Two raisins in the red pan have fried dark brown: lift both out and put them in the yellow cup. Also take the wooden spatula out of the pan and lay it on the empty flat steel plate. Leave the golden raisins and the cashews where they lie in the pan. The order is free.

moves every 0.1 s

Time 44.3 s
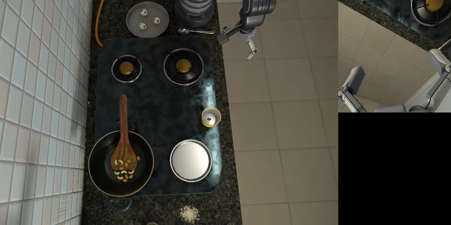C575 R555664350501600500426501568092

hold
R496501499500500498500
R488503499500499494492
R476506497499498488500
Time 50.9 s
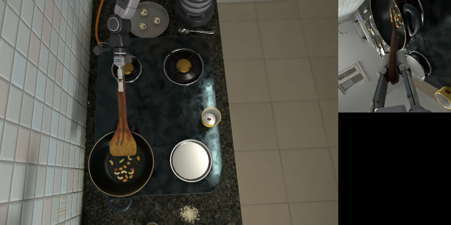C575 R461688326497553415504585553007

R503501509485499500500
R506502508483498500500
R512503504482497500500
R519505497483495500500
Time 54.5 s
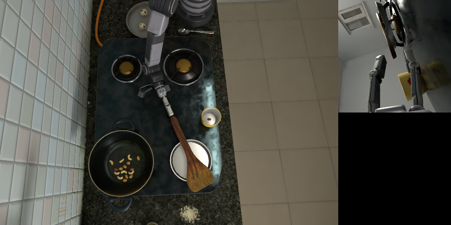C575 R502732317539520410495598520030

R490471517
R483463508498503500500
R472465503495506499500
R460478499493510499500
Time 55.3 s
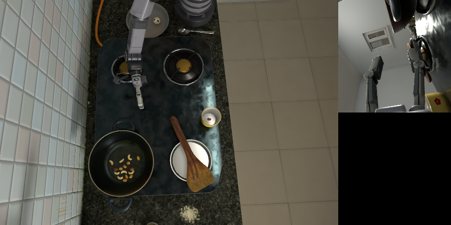C575 R472716319515507401499600506039

R451499499493514499500
R462500499495511500500
R476500499497507500500
R488500499
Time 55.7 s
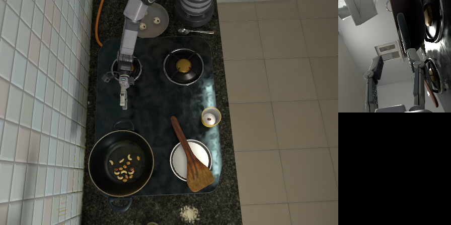C575 R457716319501500400500600500039

hold
R500500500
hold
R500501500500500500493
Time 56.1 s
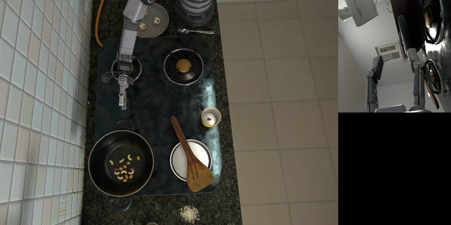C575 R457716319501500400500600500039

R500506496
R501512490
R501514481
R501513473500500500487
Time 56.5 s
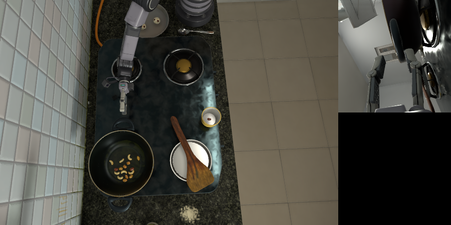C575 R457721313501500400500600500031

R501508470
R501503471
R500500477
R501500483
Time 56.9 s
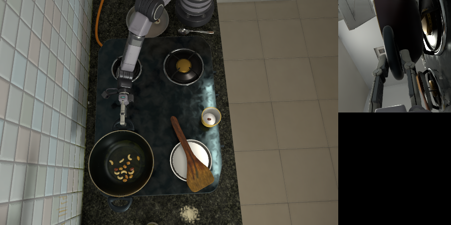C575 R457722302501500400500600500019

R500500488
R500500490
R500500491
R501500492
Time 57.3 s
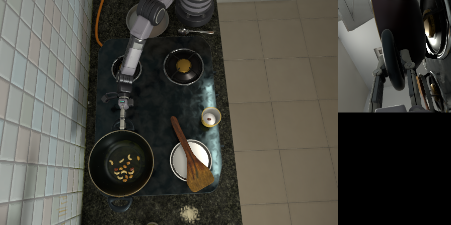C575 R457722298501500400500600500019

R501500495
hold
hold
R500500500500500500481
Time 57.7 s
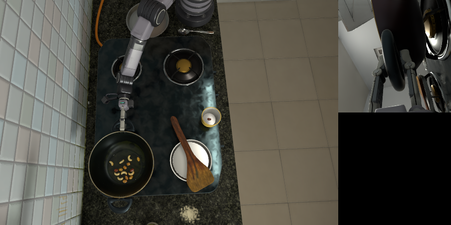C575 R458722297501500400500600500019

hold
hold
hold
hold
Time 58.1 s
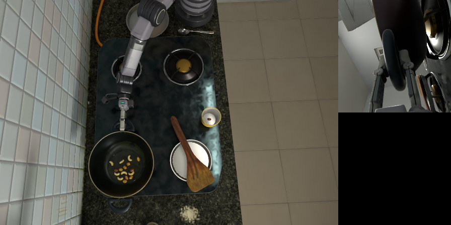C575 R458722297501499400500600499016

hold
R500497499500500500500
R500492499498500500500
R500484500496500500500
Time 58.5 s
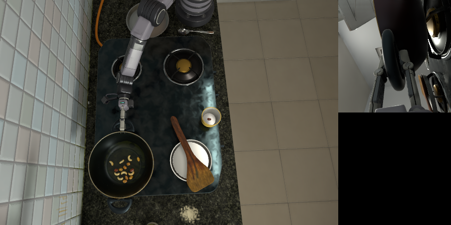C575 R458720297501498400501600498015

R499479500495500501500
R499477500493500501500
R499482499492500500500
R500489499
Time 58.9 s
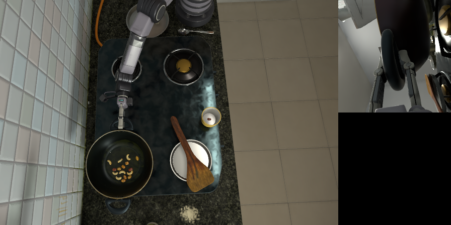C575 R457714297501495400500600495016

hold
R500497500495500500500
R500498500494500500500
hold
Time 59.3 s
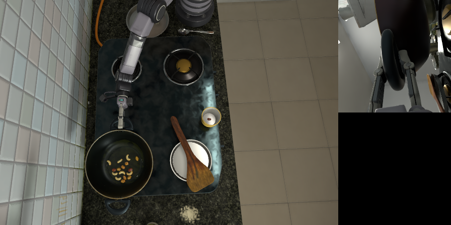C575 R457713297501492400500600492016

hold
R500499504496500500500
R499498511
R498498521
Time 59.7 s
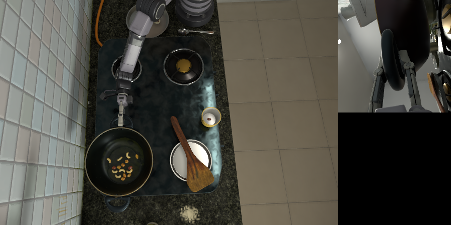C575 R457713299501492400500600492016

R498498530
R498499541
R497498549
R497498553
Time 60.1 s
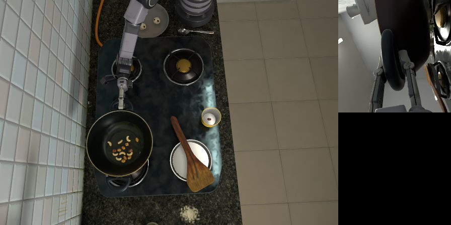C575 R457713318501492400500600492016

R497498555
R497498556
R497498556
R497498555
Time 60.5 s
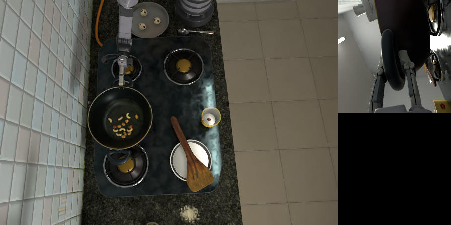C575 R456713342501492400500600492016

R497499556
R497499556
R497499556
R497498556
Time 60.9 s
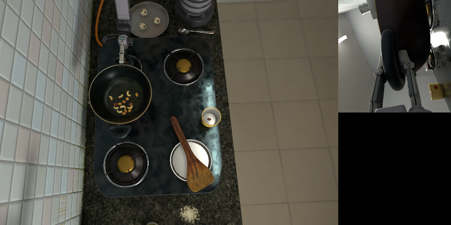C575 R455713365502492400500600492016

R497499556
R498499557
R498499557496501499500
R498499554
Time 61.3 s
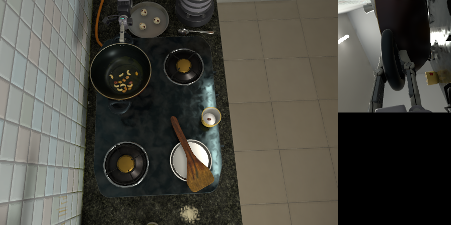C575 R454713389501492400500600492016

R498500551
R498503542497500500500
R499508532
R500514517499500500500
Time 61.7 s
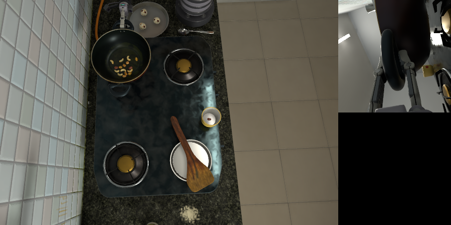C575 R453715405501492400500600492016

R501519506500500499500
R501517501502500499500
R501512501502500500500
R500507500
